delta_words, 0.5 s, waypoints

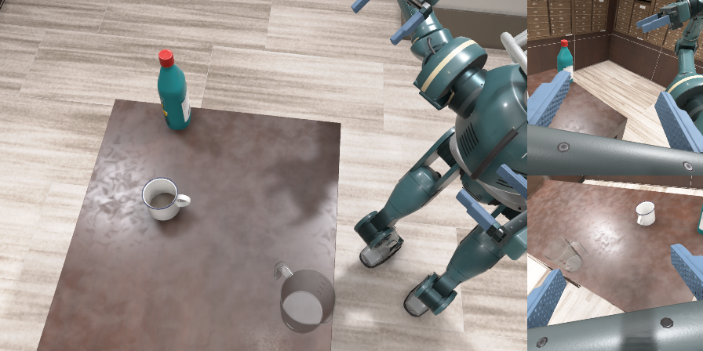R 249 740 762, -69 50 -52, -55 11 83, 110. L 391 738 389, -54 10 83, 84 8 54, 90. Camera 1197, 2 88 48, 100 -3 0

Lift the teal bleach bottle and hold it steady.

R left 102 down 48 near 14 tipaway 1 cw 3 tipleft 1 L left 70 down 40 away 37 tipnear 40 cw 5 tipleft 23 close 26
